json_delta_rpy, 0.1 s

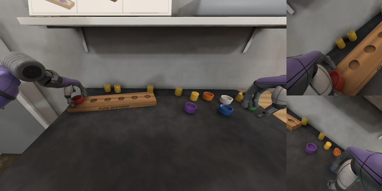R 446 -346 127, 0 0 -100, 100 0 0, 25, tips 15 27 124, 21 67 125, 4 67 126, -12 67 122. L 602 323 46, 0 0 -100, -100 9 0, 67, tips 15 -5 124, 24 -87 125, 6 -88 125, -10 -41 64. Base. Head 0 35. Camera 224 0 334, 82 0 -57, 0 -100 0

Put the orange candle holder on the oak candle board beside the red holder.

{}
